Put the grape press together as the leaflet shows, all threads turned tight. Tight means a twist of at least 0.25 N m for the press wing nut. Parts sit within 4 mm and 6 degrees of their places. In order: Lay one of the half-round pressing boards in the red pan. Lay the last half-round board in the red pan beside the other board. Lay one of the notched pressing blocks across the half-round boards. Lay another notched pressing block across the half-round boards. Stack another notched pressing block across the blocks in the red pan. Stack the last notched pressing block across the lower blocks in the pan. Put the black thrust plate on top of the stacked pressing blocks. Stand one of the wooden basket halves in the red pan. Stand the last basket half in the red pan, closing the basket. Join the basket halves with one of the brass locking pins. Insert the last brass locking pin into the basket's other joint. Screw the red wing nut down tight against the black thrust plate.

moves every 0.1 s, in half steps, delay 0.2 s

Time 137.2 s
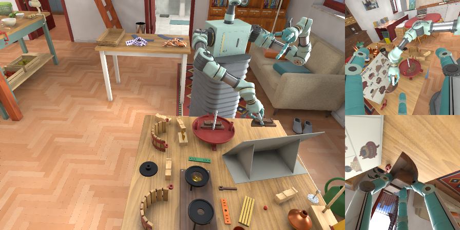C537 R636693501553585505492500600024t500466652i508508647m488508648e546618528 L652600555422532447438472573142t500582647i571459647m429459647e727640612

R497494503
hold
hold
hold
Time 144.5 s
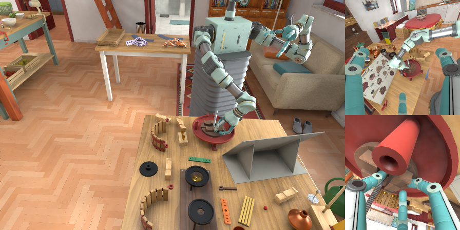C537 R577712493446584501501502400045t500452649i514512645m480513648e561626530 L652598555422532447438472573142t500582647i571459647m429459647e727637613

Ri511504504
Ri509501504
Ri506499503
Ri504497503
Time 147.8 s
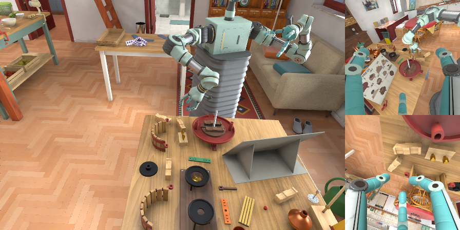C537 R524684515450585518467501406043t500462647i520512647m477513647e502603542 L652598555422532447438472573142t500582647i571459647m429459647e727637613

R417580538500516502500
R429576533500512502500
R440574527500510502500
R449570523
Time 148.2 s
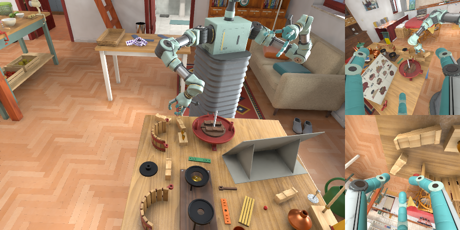C537 R508697521452584524457501410043t500462647i520512647m477513647e492611548 L652598555422532447438472573142t500582647i571459647m429459647e727637612

R463562518500504500500
R472550514
R483532510
hold
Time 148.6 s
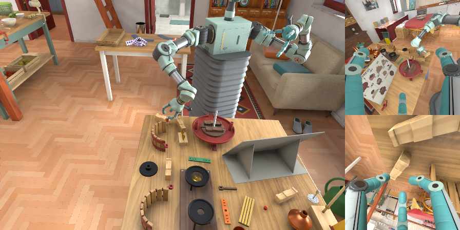C537 R500709525452584526453501412043t500462647i520512647m477513647e489617551 L652598555422532447438472573142t500582647i571459647m429459647e727637612

hold
hold
hold
hold
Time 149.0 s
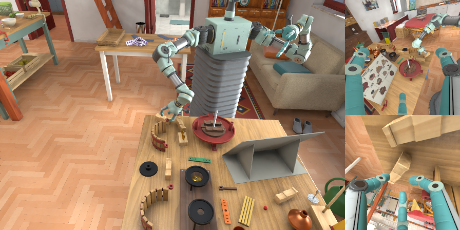C537 R498713526453584526453501412043t500462647i520512647m477513647e489619551 L652598555422532447438472573142t500582647i571459647m429459647e727637612

hold
R501496502
R503496503
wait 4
Rt500493500i498498500m504497500
hold
Ri498499500
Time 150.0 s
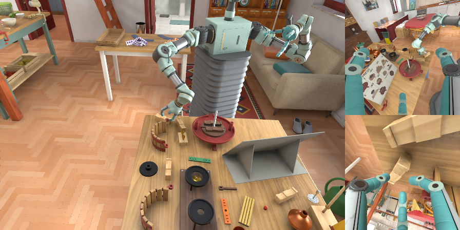C537 R498713526453584526453501412043t500462647i520512647m477513647e489619551 L652598555422532447438472573142t500582647i571459647m429459647e727637612

Rm502499500
hold
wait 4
R499514504
R496532507498500501500
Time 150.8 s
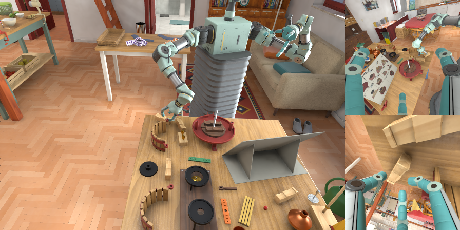C537 R498713526453584526453501412042t500455647i518511647m482511647e489619551 L652598555422532447438472573142t500582647i571459647m429459647e727637612

R494548509
R495554511
R499548512
R502538511
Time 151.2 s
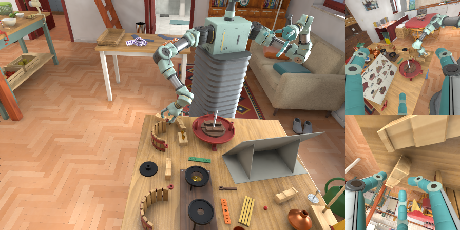C537 R497718526452584526453500412042t500455647i518511647m482511647e490621551 L652598555422532447438472573142t500582647i571459647m429459647e727637612

R502524509
hold
hold
hold
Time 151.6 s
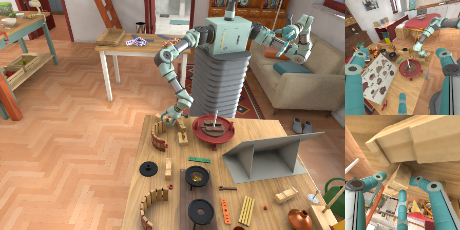C537 R497724528452584526453500412042t500455647i518511647m482511647e491625550 L652598555422532447438472573142t500582647i571459647m429459647e727637612

hold
Rt500512500i494496500m507496500
Rt500507504
Rt500507503
Rt500509502
Rt500514499
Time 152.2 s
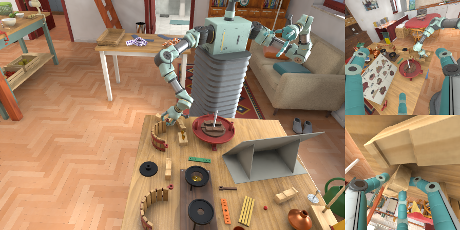C537 R497725528452584525453500412031t500462648i515508647m486508647e492625550 L652598555422532447438472573142t500582647i571459647m429459647e727637612

Rt500515499
Rt500516497i499499499m501498499
Rt500518496i498496498m501495498
Rt500517495i498492497m501491497
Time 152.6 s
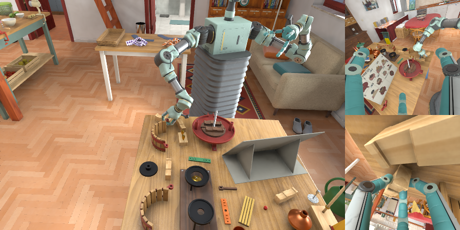C537 R497725528452584525453500412025t500469651i512509647m488509647e492625550 L652598555422532447438472573142t500582647i571459647m429459647e727637612

Ri498488496m502487495
Ri496486496m504486495
Ri495485495m506485494
hold
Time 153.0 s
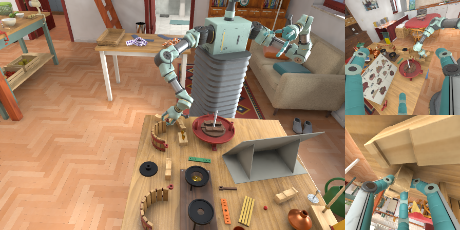C537 R497725528452584525453500412024t500472651i512511647m488511647e492625550 L652598555422532447438472573142t500582647i571459647m429459647e727637612

hold
R505474503
R511448505500496498500
R525418508501486494500
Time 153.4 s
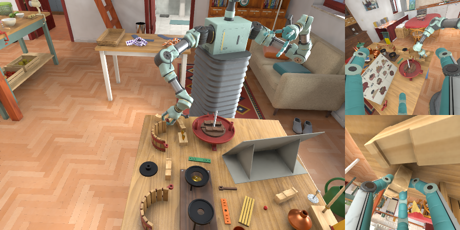C537 R497725528452584525453500412023t500470651i511508646m488508646e492625550 L652598555422532447438472573142t500582647i571459647m429459647e727637612

R540400511500474490500
R561390512502460484500
R575384511503448480500
R588386510503438478500
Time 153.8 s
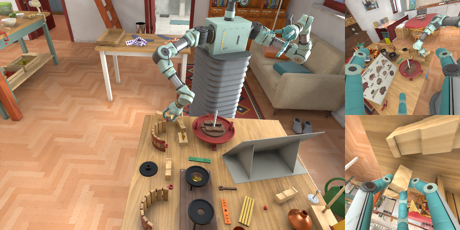C537 R500716528453585523458501409023t500470651i512508646m488508646e488620552 L651598555422532447438472573142t500582647i571459647m429459647e727637612

R595388508503430478500
R597396506501428480500
R600402503500426482500
R600410501497424485500
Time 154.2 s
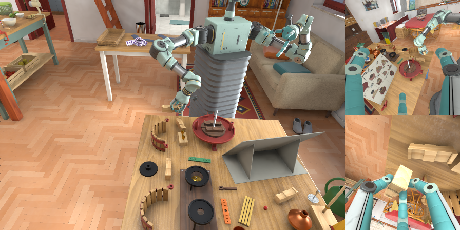C537 R512699529458590511487505401023t500470651i512508646m488508646e484613556 L652598555422532447438472573142t500582647i571459647m429459647e727637612

R601414497497424487500
R603422489496424491500
R603426479494424492500e542464462
R606432469493424494500
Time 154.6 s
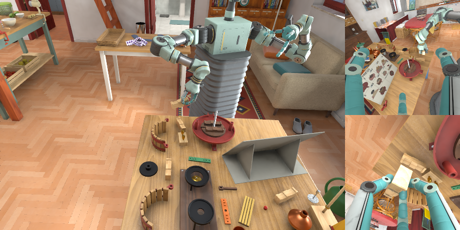C537 R528685529466594494527504404023t500470651i512508646m488508646e485608554 L652598555422532447438472573142t500582647i571459647m429459647e727637612

R608438461490424498500
R610446460489424502500
R612452460487424503500
R613460463487424505500
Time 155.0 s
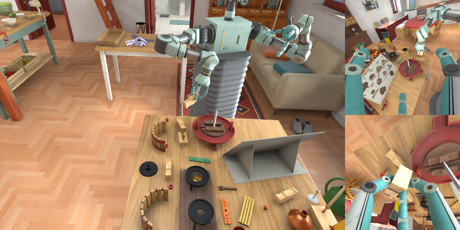C537 R544674524474594479563500422023t500470651i511508646m488508646e492603549 L652598555422532447438472573142t500582647i571459647m429459647e727637612

R612468467484424507500
R610482470481426510500
R603494473481428512500
R591512478480434514500
